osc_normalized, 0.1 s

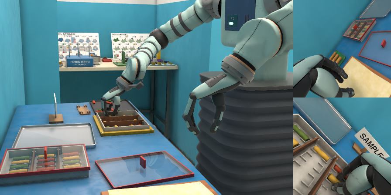R 470 -199 820, 0 0 -100, 100 -4 0, 2, tips 13 28 105, 13 49 106, 6 37 61. L 387 430 963, 0 0 -100, -98 17 0, 22, tips 13 -22 105, 17 -56 105, 3 -57 105. Base. Camera 673 1021 1166, -26 -94 -22, -96 26 2

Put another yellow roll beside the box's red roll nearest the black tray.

[-0.004, 0.000, -0.006, 0.000, 0.000, 0.000, 0.88, -0.001, -0.007, 0.000, 0.000, 0.007, 0.001, 0.000, 0.000, 0.000, 0.000, 0.000, 0.000, 0.000, 0.000, 0.000, 0.45, 0.000, 0.000, 0.000, 0.000, 0.000, 0.000, 0.000, 0.000, 0.000, 0.000, 0.000, 0.000]
